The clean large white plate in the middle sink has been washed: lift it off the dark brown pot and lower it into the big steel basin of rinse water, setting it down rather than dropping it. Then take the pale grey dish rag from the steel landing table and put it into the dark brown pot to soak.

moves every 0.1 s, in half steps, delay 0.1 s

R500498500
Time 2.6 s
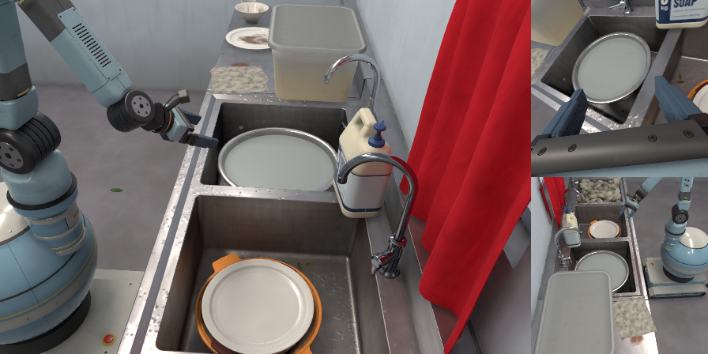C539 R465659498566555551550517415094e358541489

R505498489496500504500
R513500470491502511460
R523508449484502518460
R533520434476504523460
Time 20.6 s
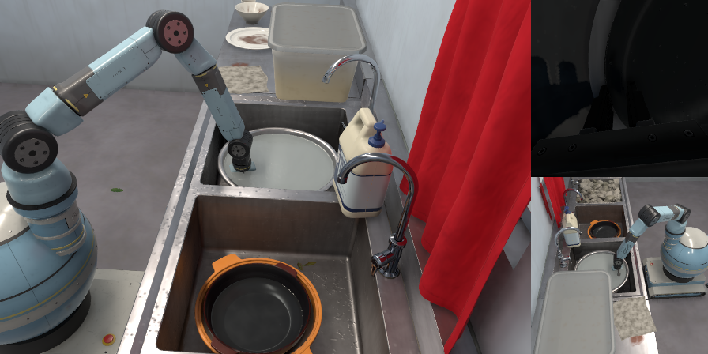C539 R489771564506600501598494519023e435613561

hold
hold
hold
hold
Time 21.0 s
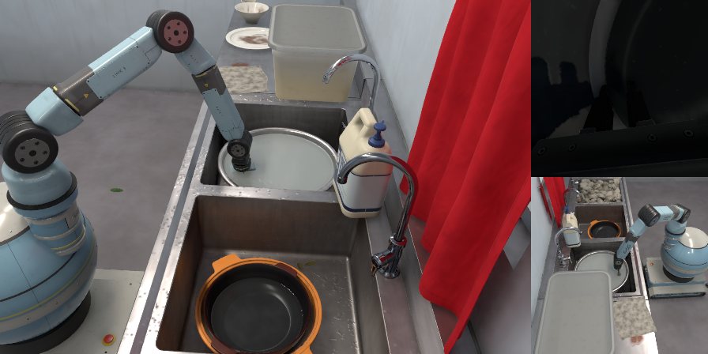C539 R489771564507600502598493519023e435613561

R500498500500500500510
R502498500500500500506
hold
hold
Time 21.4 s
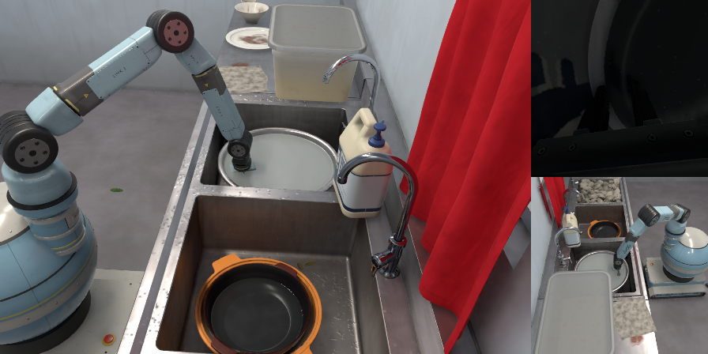C539 R489771564507600502598493519033e435613560

R498498500500500500503
hold
R500496500
hold
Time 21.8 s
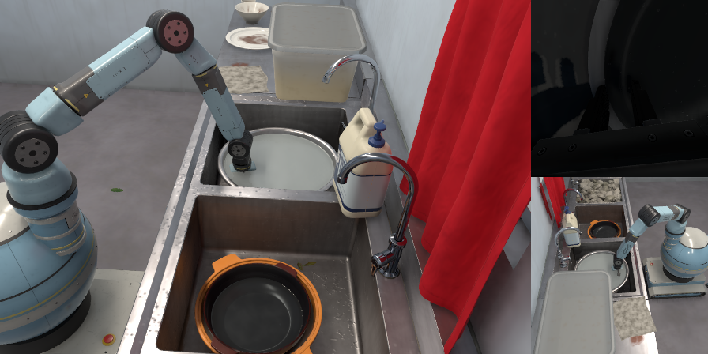C539 R489771564506600502598494519032e435613561

R500496500
hold
hold
hold
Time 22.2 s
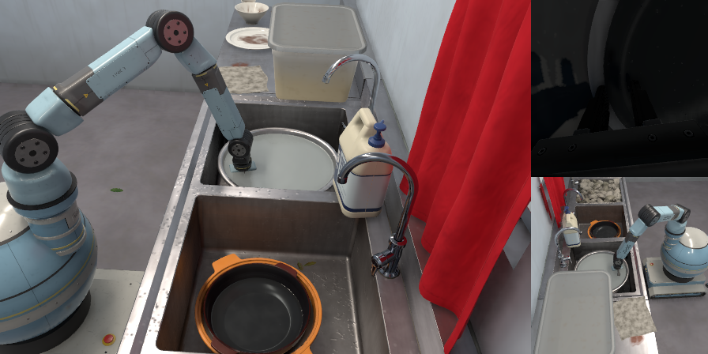C539 R489771564506600502598494519032e435613561

hold
R504472500500500496500
R512442501501500494500
R517410504501500490500
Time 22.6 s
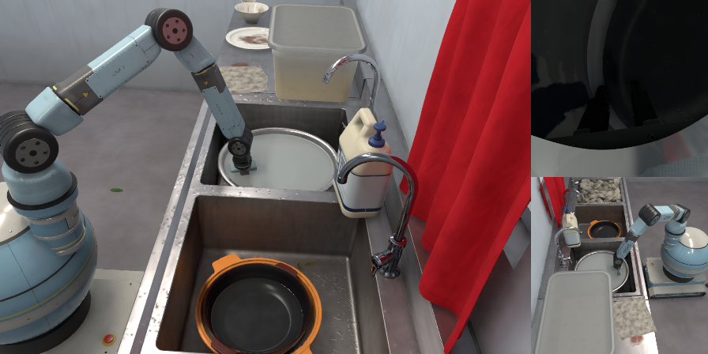C539 R490767564508600502598492519032e434612561

R521396506503500488500
R517382512505502487500
R515382510505506487500
R510380517507508487500
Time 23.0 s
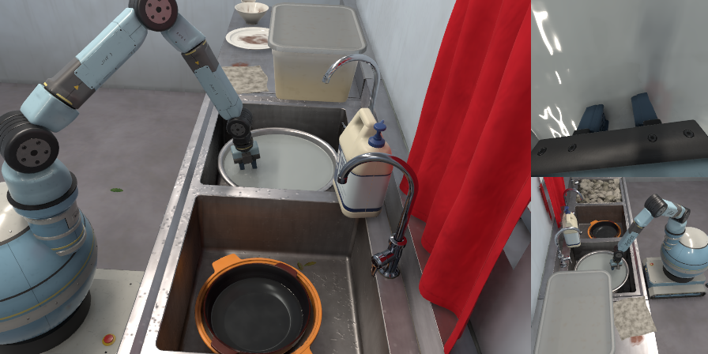C539 R494746566516599504597484518032e425597558

R506382521509508489500
R504382522511508491500
R501390524511510491530
R500426518509508493500
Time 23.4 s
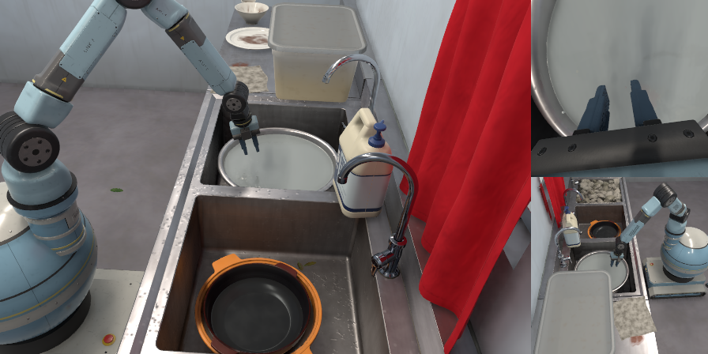C539 R496722570524597509596475510032e413581555

R498460518506504497500
R497452530508504497500
R494422557514508495500
R490412577520512496500
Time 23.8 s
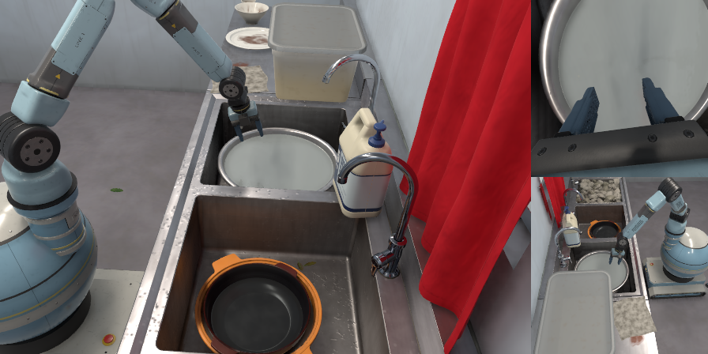C539 R495710576528595514596471504062e405574552

R489422590520512498500
R488434598520510500500
R485446606518508502500
R485458610519508504500
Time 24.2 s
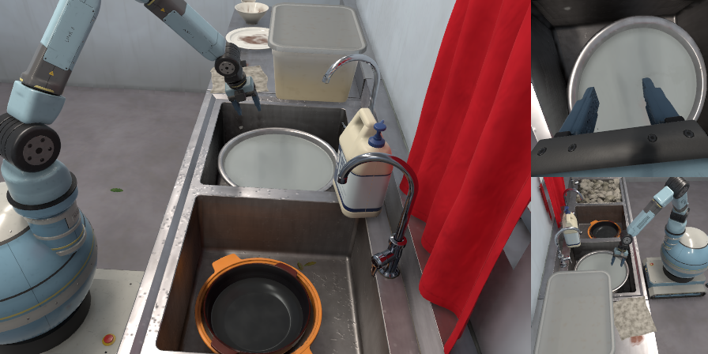C539 R493695595530592525595471492062e396569553

R484464614519508504500
R486472616517508504500
R482476619515508506500
R482482617515508508500
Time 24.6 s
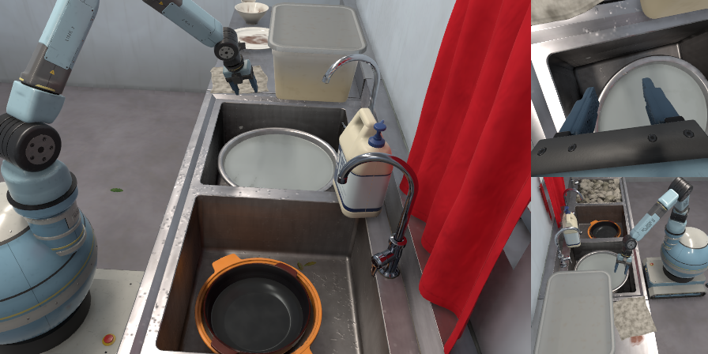C539 R490689619529589534596475484062e392570558

R482486617515506508500
R482490619515506508500
R484492616513506509500
R482492617513506511500
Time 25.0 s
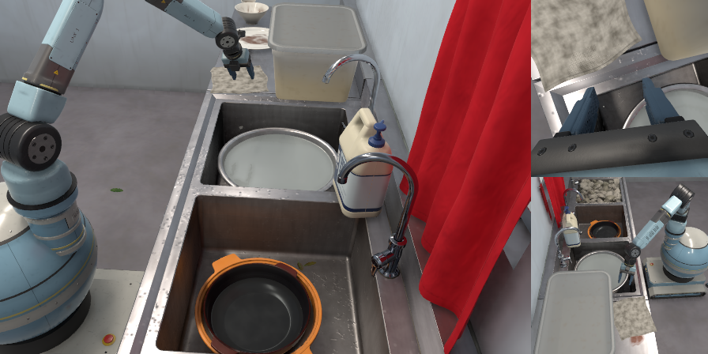C539 R486686643525587542596484476062e391577567

R482492617513504511500e501548550
R482492617513504513500
R482492615511504513500
R488492594509504509500
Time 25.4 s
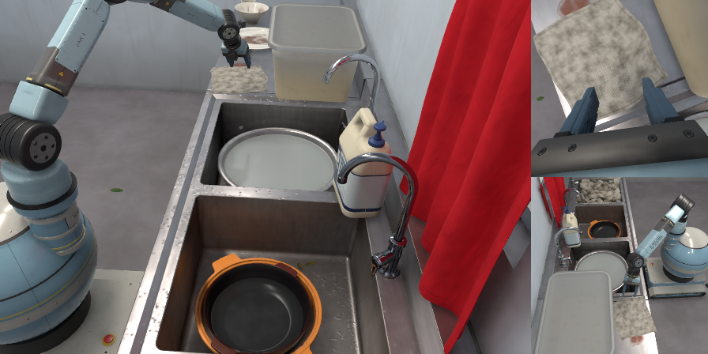C539 R483685665520586548596493473062e391586578

R487494570507504507500
R494496537
hold
R498496500
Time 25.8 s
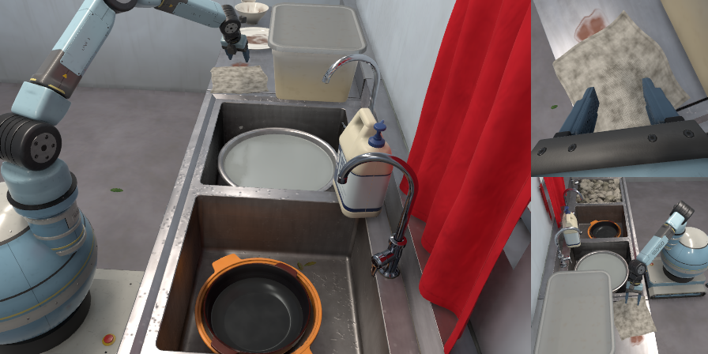C539 R481685680516585551595500470062e392594584

hold
hold
hold
hold
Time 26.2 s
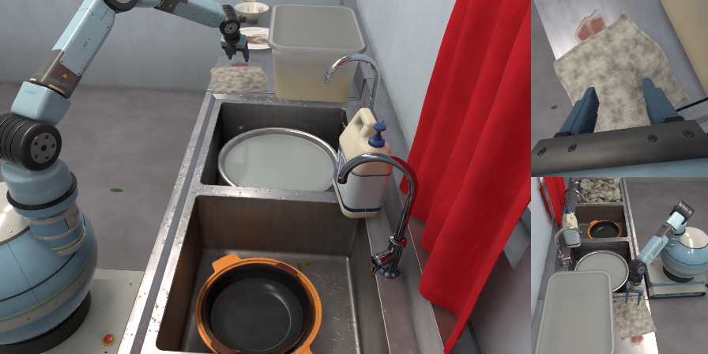C539 R481685680516584551595500470062e392594584

hold
hold
hold
hold
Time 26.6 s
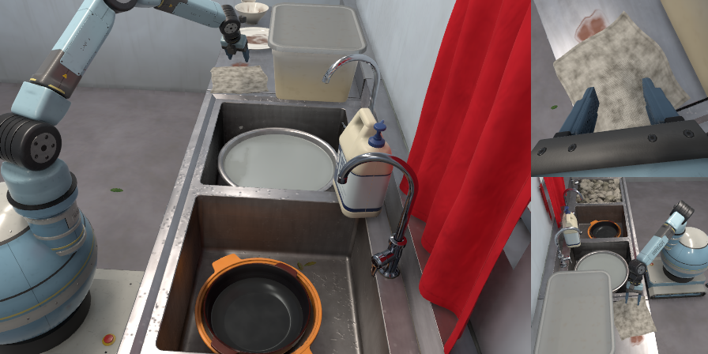C539 R481685680516584551595500470062e392594584

hold
hold
hold
R500502502
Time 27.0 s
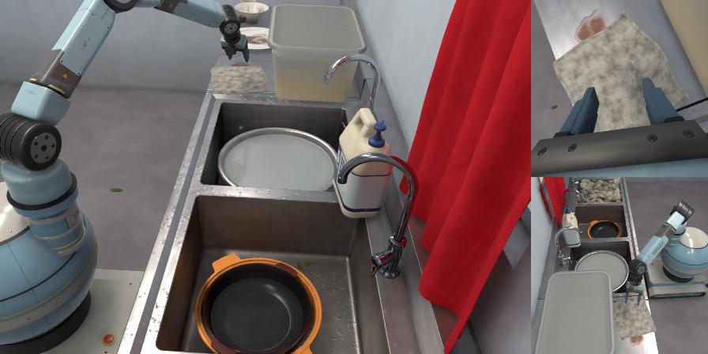C539 R481685680516584551595500470062e392594584

R499524510
R498550520
R497572530500498500500
R498578534500498500500
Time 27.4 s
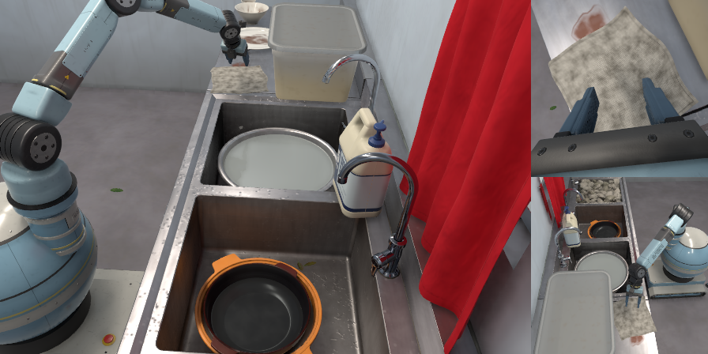C539 R481692683516584551595500470062e393598586

R495578533
R497568526
R500552516500500500500
R499536508
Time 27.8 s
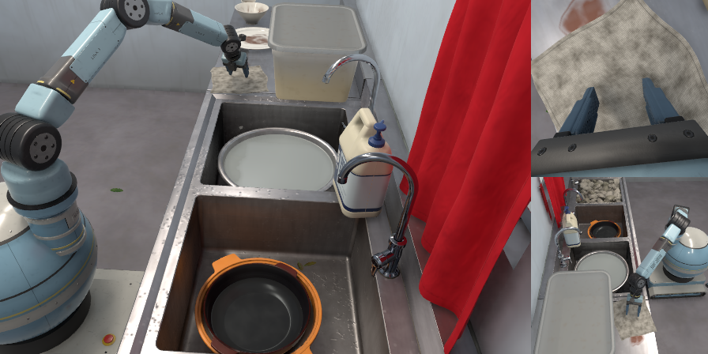C539 R481708689516585551596500471062e397609591

R498516502
hold
hold
R498508500498500500490
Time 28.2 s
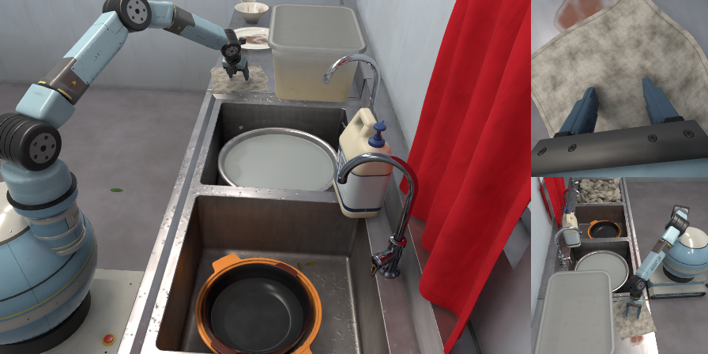C539 R481710690516584551596500471062e398612592

R498508500498500500490
R498506500500500500490
R500506500500500500490
R500508498498500500490
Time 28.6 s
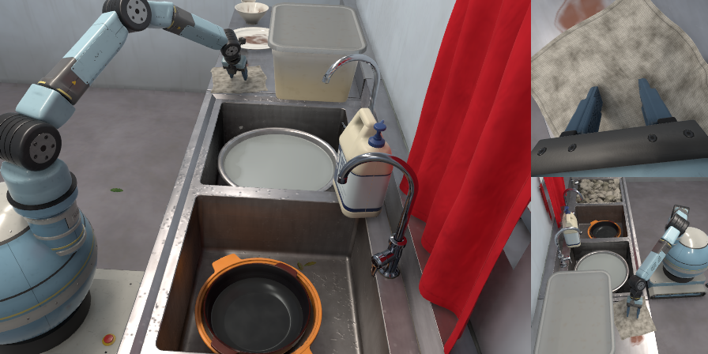C539 R480710690516584551596500471051e397612592

R500508498498500500490
R500506498498500500490
R500506500500500500490
R500506500500500500490
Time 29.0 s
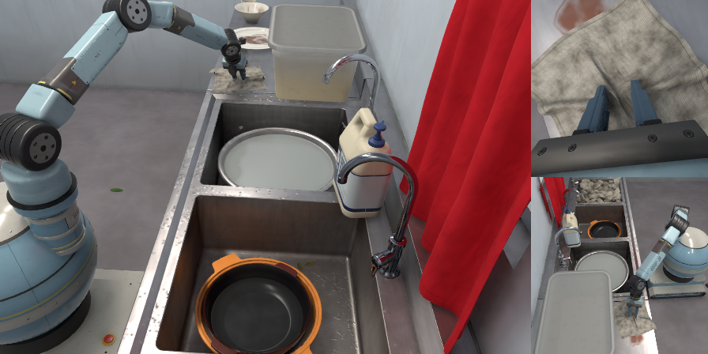C539 R481710690516585551596500471031e397612592

R500508500500500502490
R500508498498500500490
R500508498498500500490
R498508500498500500493
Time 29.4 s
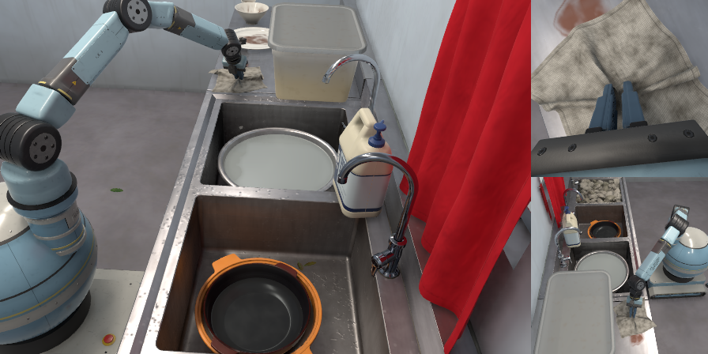C539 R481710690516585551596500471012e398612592

R498506498500500502494
hold
hold
R500508500498500500500
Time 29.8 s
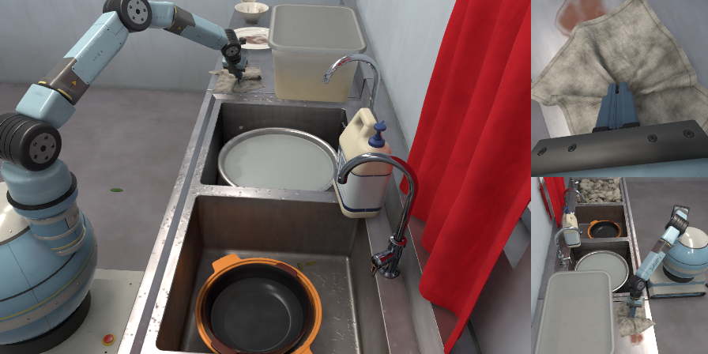C539 R480710690515584552596500471003e398612592

hold
hold
hold
hold
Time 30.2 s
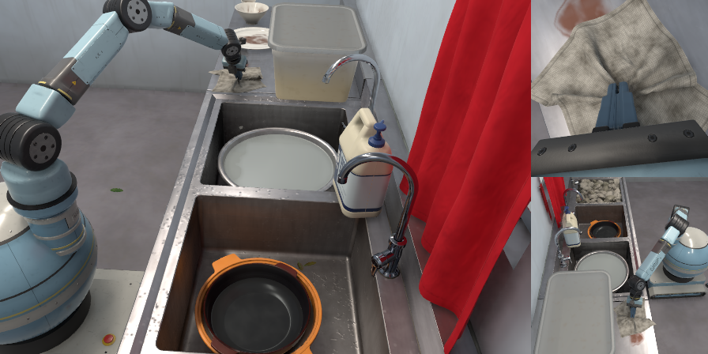C539 R481710690515585551596500471003e398612592

hold
hold
hold
hold
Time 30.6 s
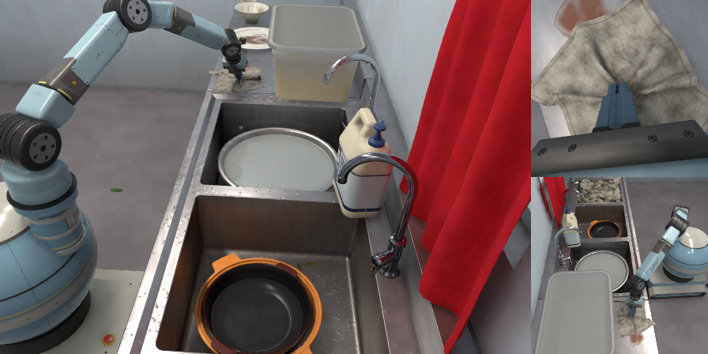C539 R481710690515585551596500471003e398612592

hold
hold
hold
hold
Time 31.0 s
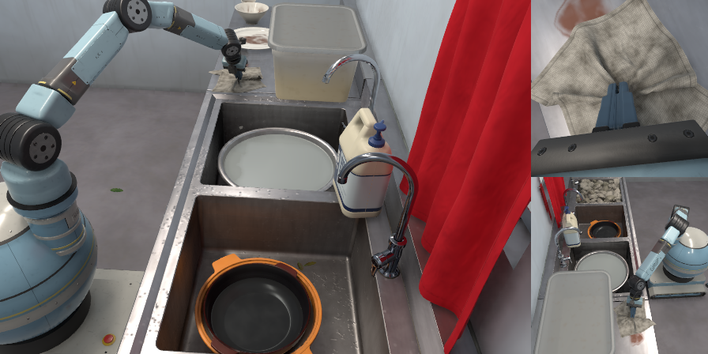C539 R481710690515585551596500471003e398612592

hold
hold
hold
hold
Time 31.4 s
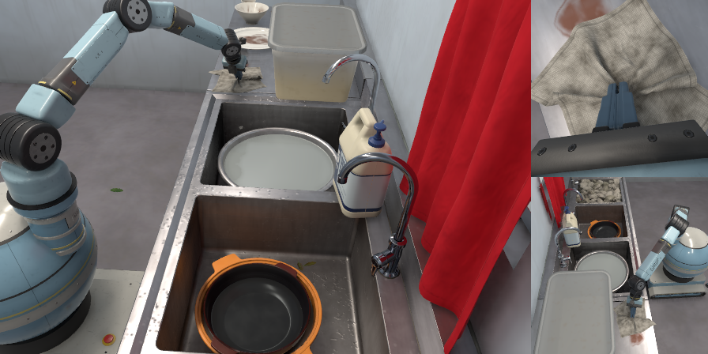C539 R481710690515585551596500471003e398612592

hold
hold
hold
hold
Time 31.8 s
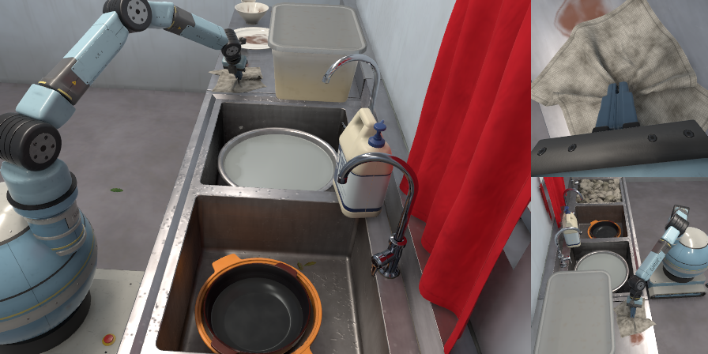C539 R481710690515585551596500471003e398612592

hold
hold
hold
hold
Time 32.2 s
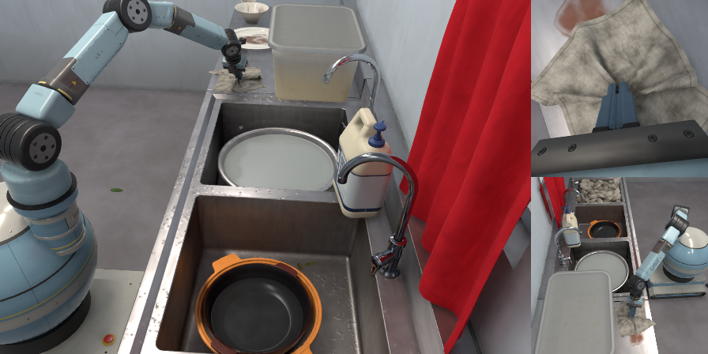C539 R481710690515585551596500471003e398612592

hold
hold
hold
hold
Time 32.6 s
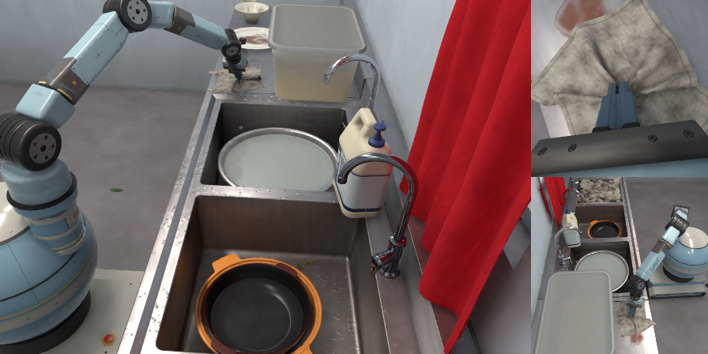C539 R481710690515585551596500471003e398612592

hold
hold
hold
hold
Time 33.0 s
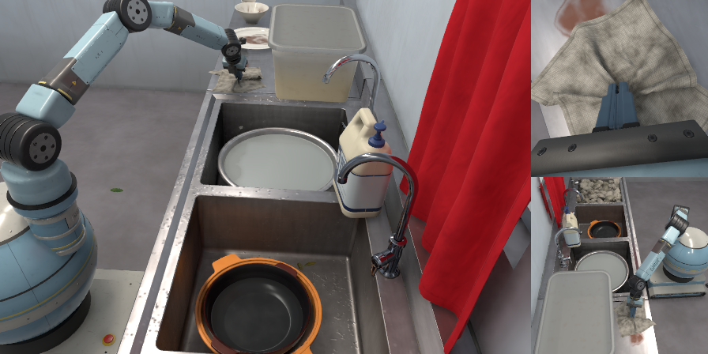C539 R481710690515585551596500471003e398612592

hold
hold
hold
R500484496
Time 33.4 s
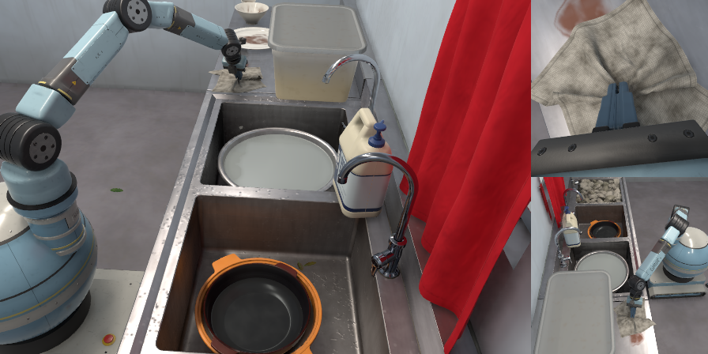C539 R481710690515585551596500471003e398612592

R499456494
R499420492
R499398488e474452485
R499392476500502500500
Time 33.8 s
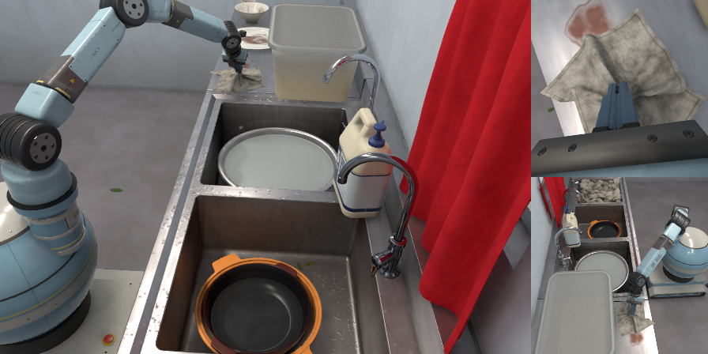C539 R481700689515585551596500471003e396608591

R500396462498502500500
R502404443498504500500
R501414432496506500500
R502422421496508500500
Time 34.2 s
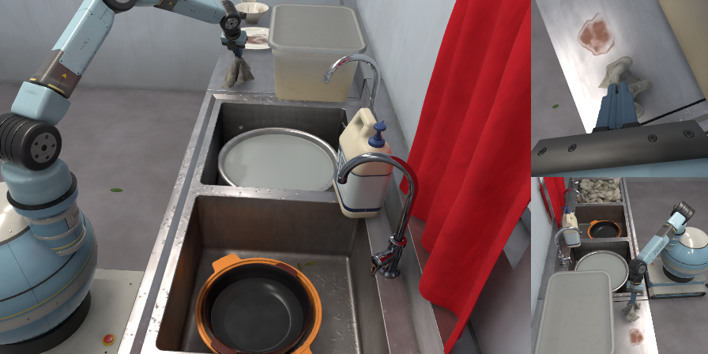C539 R481680679516585550595500469003e391595585

R500432420496508502500
R499444432
R499460450498504500500
R499480474
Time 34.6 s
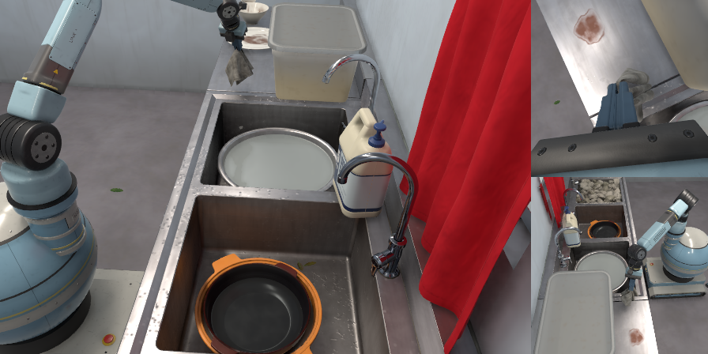C539 R481667664518586548594500465003e386581575

R499490492
hold
hold
hold
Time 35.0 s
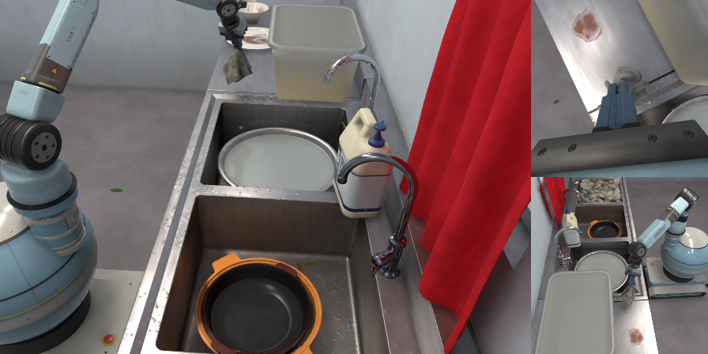C539 R481665662518586547593500464003e385579573

hold
hold
hold
hold
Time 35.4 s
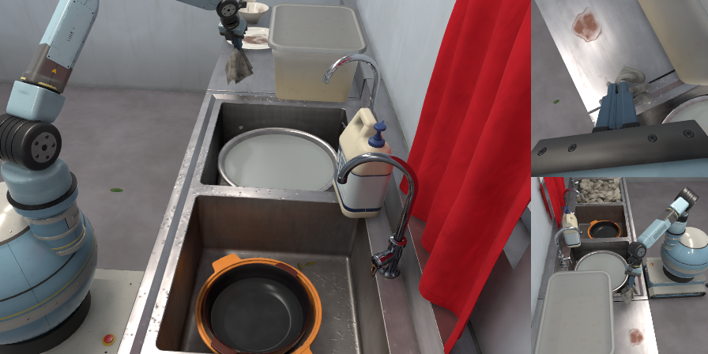C539 R481665662518586547593500464003e385579573

hold
hold
hold
hold
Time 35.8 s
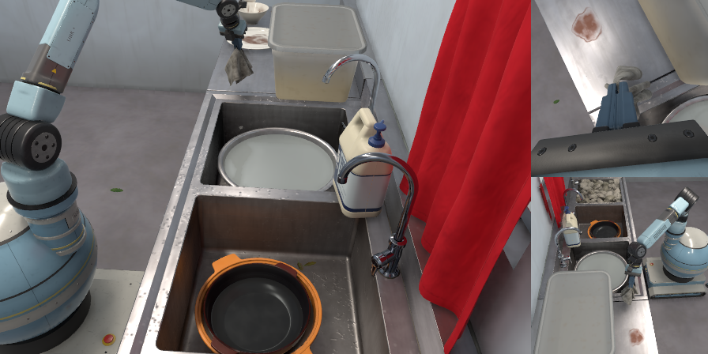C539 R481665662518586547593500464003e385579573

hold
R499498494
R501498472500504500500
R504496445500508500500
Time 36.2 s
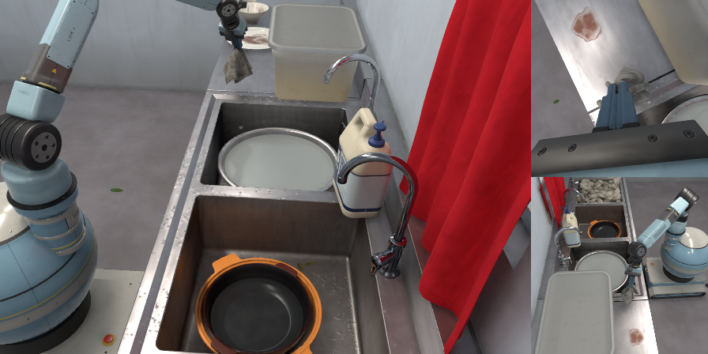C539 R481666661518586547593500464003e385579573

R507496415500512500500
R509498392500514500500
R510498382500514500500e485456451
R510498382498516500500e487460451
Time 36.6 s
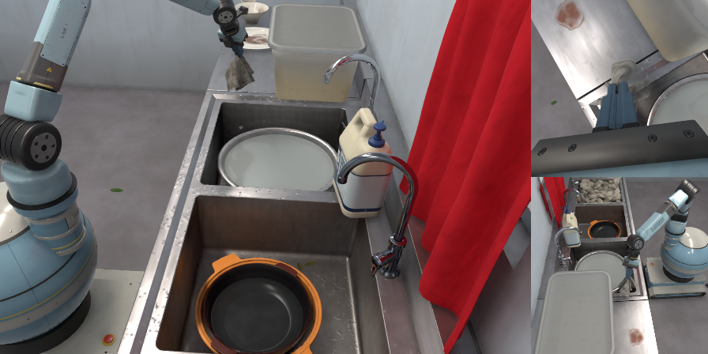C539 R483666643522586545590500456003e383571565

R512500384498516500500e491462451
R511498380500516500500e493464448
R510500382500516500500e493468448
R510500382498516500500
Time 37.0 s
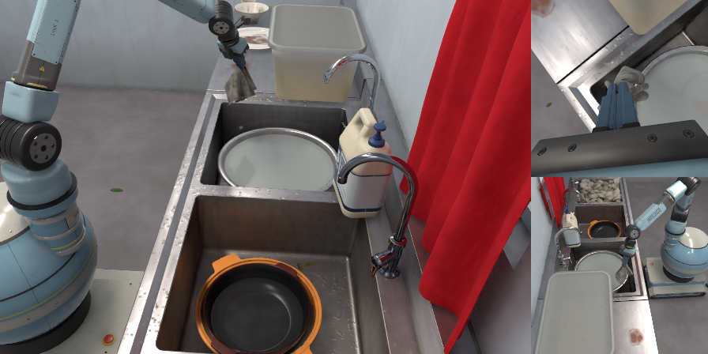C539 R485666618527586543584500446003e381563554

R512500382498516500500
R510498382500516500500
R510498382500516500500
R510500382498516500500
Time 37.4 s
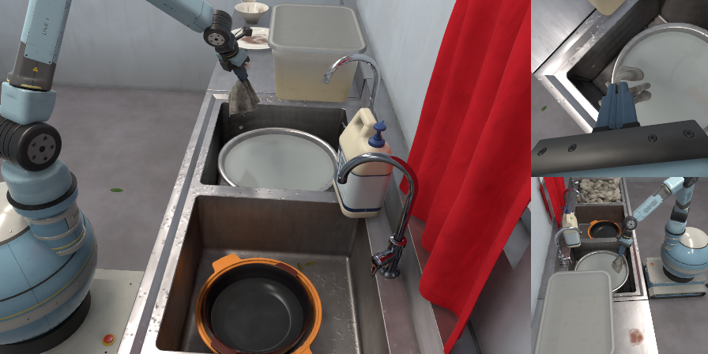C539 R488667594532586539577500436003e380557543

R510500382498516502500
R510498382500516502500
R512498382500516500500
R512498382500518500500e498488466
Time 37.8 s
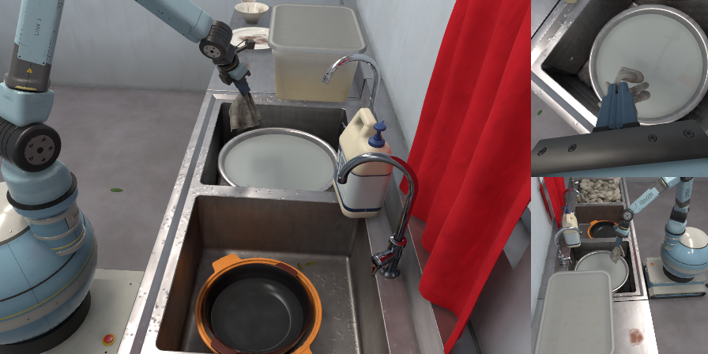C539 R490667572535587535570501429003e380552533

R510500382498518500500
R510500382498518500500
R510498380500518500500
R510500382500518500500
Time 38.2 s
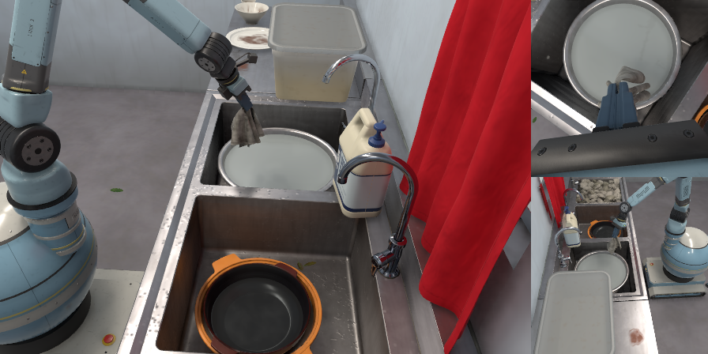C539 R493667544540587530560500420003e380550525

R510500380500518500500
R510498382498520500500
R510498380498520500500
R510498382500520500500
